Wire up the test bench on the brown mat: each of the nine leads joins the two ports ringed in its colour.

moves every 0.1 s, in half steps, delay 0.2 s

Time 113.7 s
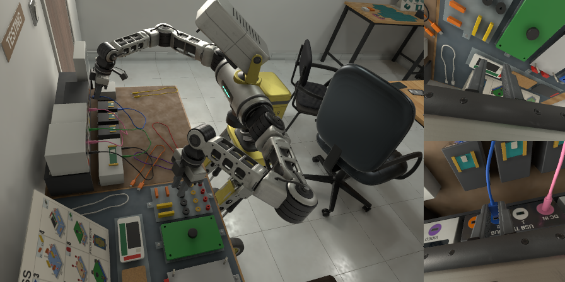C543 R408694507471595491529500404015e472641566 L505681385478597486554500416026e577636353

hold
R498500500502502500500
R494500500
R492500498
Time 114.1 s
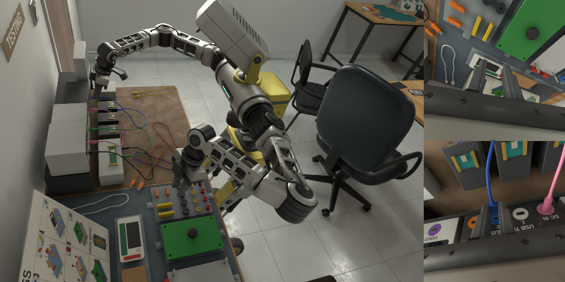C543 R407694507471595491529500404015e472641566 L505681385478597486554500416026e577636353

R490500498
R488500496
R486500497
R484502495
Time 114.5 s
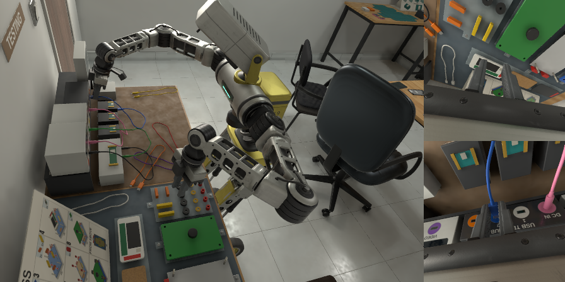C543 R406694507471595492528500404015e471641564 L505681385478597486554500416026e577636353

R480502495
R478502493
R474502493
R472502491
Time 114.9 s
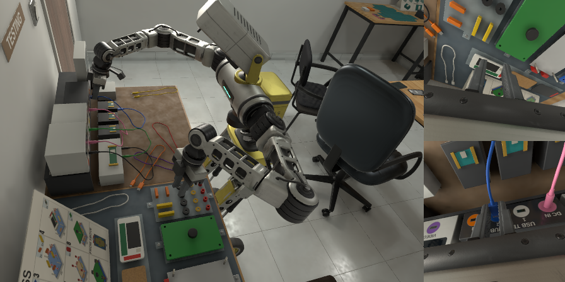C543 R406694507473596493528501404015e470641563 L506681385478597486554500416026e577636353

R498504500500500500500
hold
hold
hold
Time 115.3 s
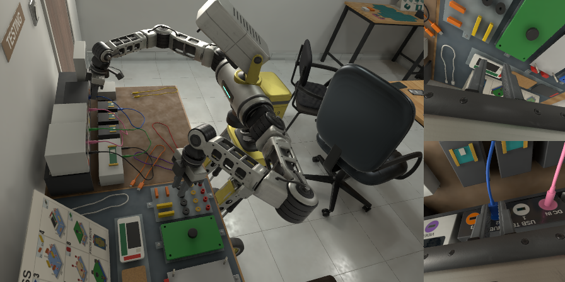C543 R405694506473596493528501404015e470641562 L505681385478597486554500416026e577636353

hold
hold
R502504502500500498512
R502504500
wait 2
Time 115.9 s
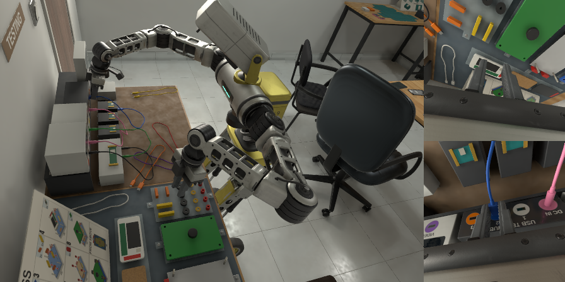C543 R405694506473596493528501404026e470641562 L505681385478597486554500416026e577636353

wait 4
R502500500
hold
R500500502
hold
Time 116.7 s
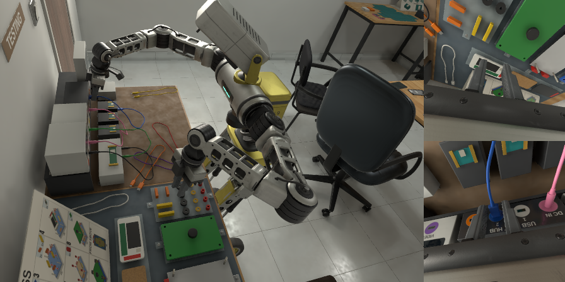C543 R405694506474596493528500404027e470641562 L505681385478597486554500416026e577636353

hold
R508484502
R518470505500500500495
R545464512500498500500
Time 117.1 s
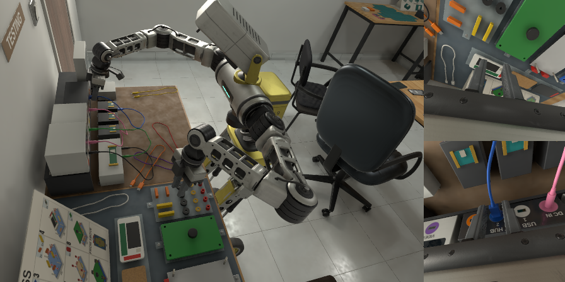C543 R405694507474596493528500404027e470641562 L505681385478597486554500416026e577636353

R571470523500496500500
R590484544500492500500
R595500566500490502500
R582516591500490502500
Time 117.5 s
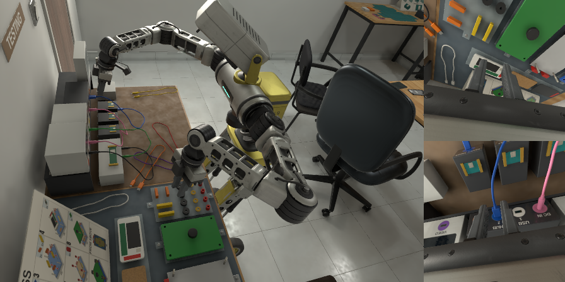C543 R414688509473596492530501404022e474638570 L505681385478597486554500416026e577636353

R564526606498490500500
R555530614498490498500
R551530616500490500500
R549532614500492500500
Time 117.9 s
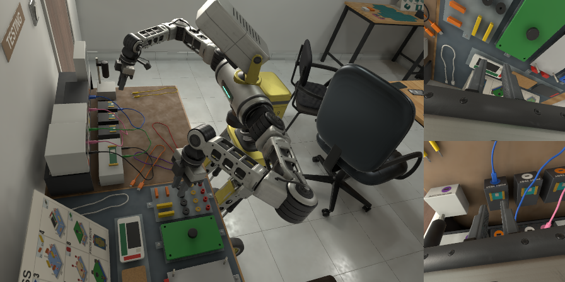C543 R432691530473596489537500407022e496642594 L505681385478597486554500416026e577636353

R546538604500492500500
R535556579500492500500
R522572549500492502500
R509566524500494500500
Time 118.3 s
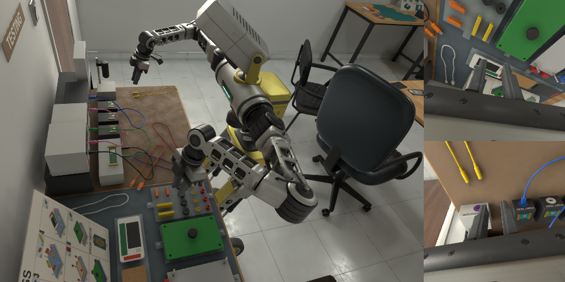C543 R441697551473595487542500409022e513644603 L505681385478597486554500416026e577636353

R502548508500496500500
R500524500
hold
R500500500
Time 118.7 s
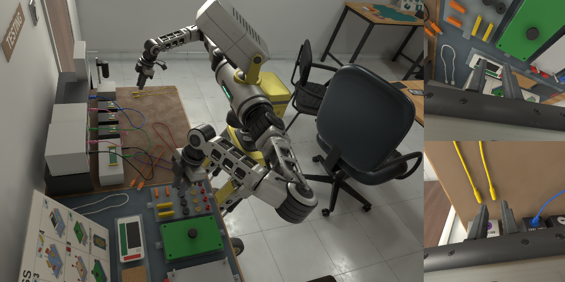C543 R444710557473595486547500412022e518645604 L505681385478597486554500416026e577636353

hold
R498502500
R494512498
R488526494500502500500
R486540495
R486546495500502500500
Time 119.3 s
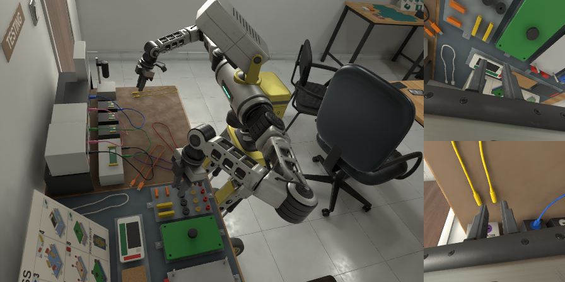C543 R444712557473595486547500412022e517645604 L505681385478597486554500416026e577636353

R490542496
R496532498
R500518502
hold
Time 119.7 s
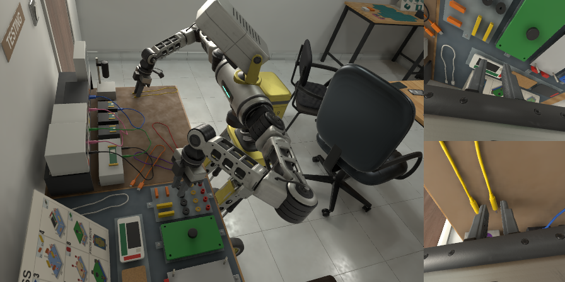C543 R441721556473595486546500411022e512646602 L505681385478597486554500416026e577636353

hold
hold
R500498498498500500478
hold
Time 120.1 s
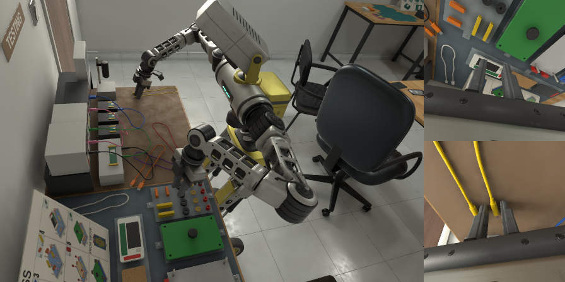C543 R441723556473595486546500411022e512646602 L505681385478597486554500416026e577636353

hold
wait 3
R508486498500502500500
R518468491
R531440481502504500500
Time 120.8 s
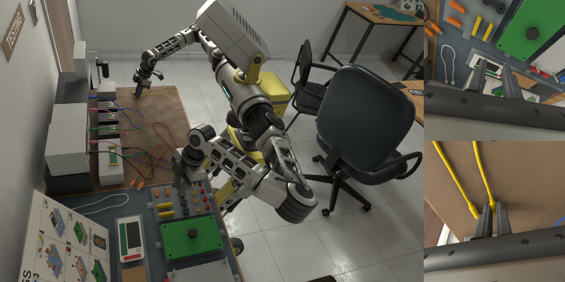C543 R441723556473595485546500411009e512646602 L505681385478597486554500416026e577636353

R543420468502504500500
R544414444500506500500
R539424418500506498500
R526438397500506498500
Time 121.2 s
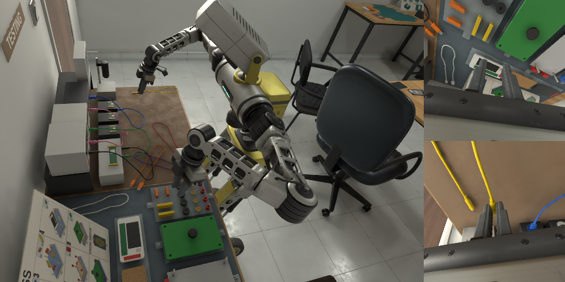C543 R447712552472595487543501410009e517645604 L505681385478597486554500416026e577636353

R517452385500506498500e412494463 Le500500502
R513460381500506500500e400484448
R509460382500506500500
R505464380500506500500
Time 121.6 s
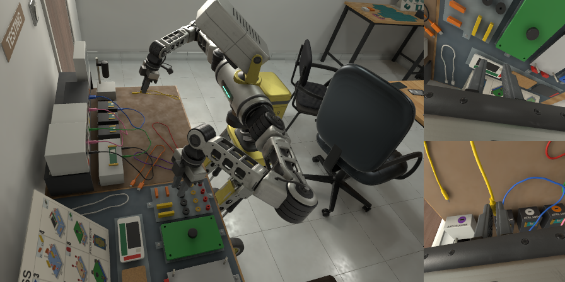C543 R453698532472595488539500408009e507644600 L505681385478597486554500416026e577636353

R491468380498506500500
R467478385498506500500
R444488390500506500500
R426498397500506500500
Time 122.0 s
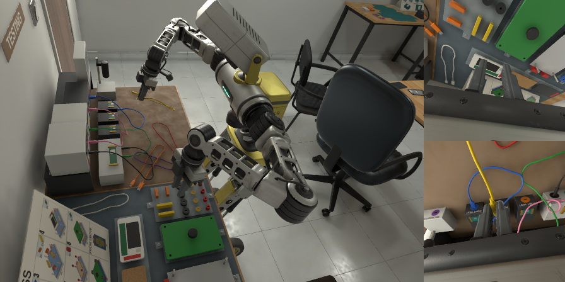C543 R453689504471595490534501406009e479638578 L505681385478597486554500416026e577636353

R416502405498506500500e452492400
R417506413498504500500
R419508423500504502500
R430516443
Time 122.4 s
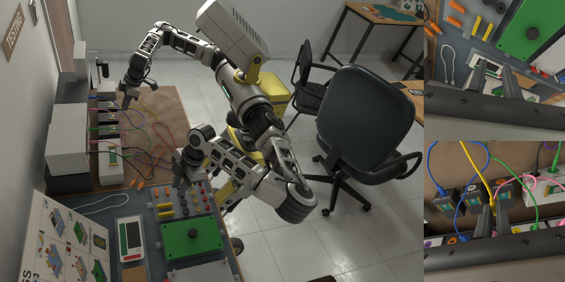C543 R438689482472595491530500404009e468637555 L505681385478597486554500416026e577637353

R441522464
R451524482
R462520492
R478512497
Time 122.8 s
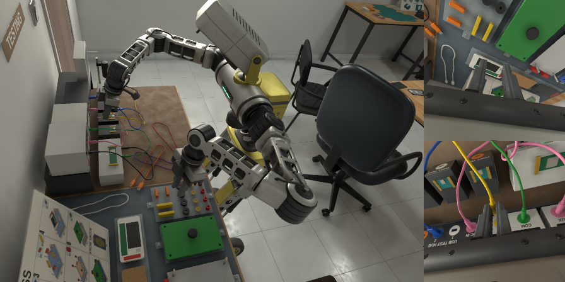C543 R425691472471595492528501404009e465638544 L505681385478597486554500416026e577637353

R494504498
hold
hold
hold
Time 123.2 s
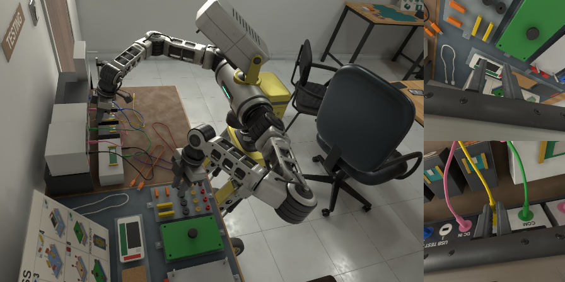C543 R420694470471595492528501404009e465640541 L505681385478597486554500416026e577637353

R496500500
R492500498
R490500496
R490500496
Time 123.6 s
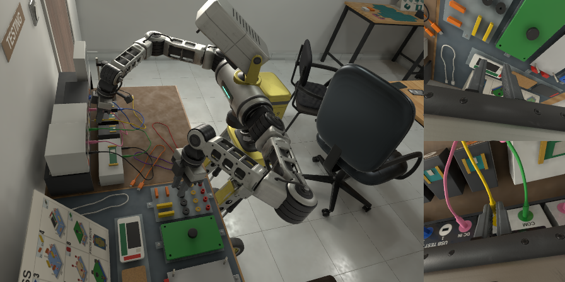C543 R420694470471595492528501404009e465640541 L505681385478597486554500416026e577637353

R490500496498500500500
R486500497
R486500497
R486500497
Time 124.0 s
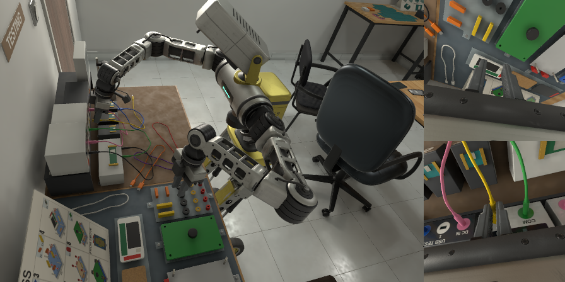C543 R418694470471595492528500404009e464640540 L505681385478597486554500416026e577637353

R486500497
R482502495
R480502495
R476500493
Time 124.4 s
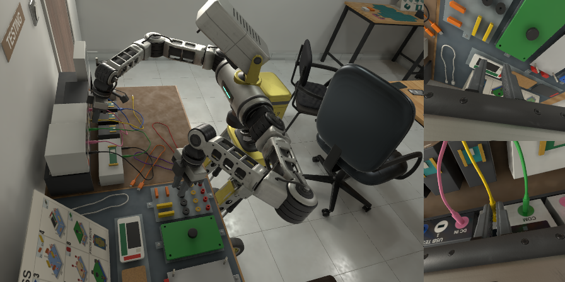C543 R417694469472596492529500404009e464640538 L506681385478597486554500416026e577637353

R474500493
R476500493
R472500493496502506500
R470500491
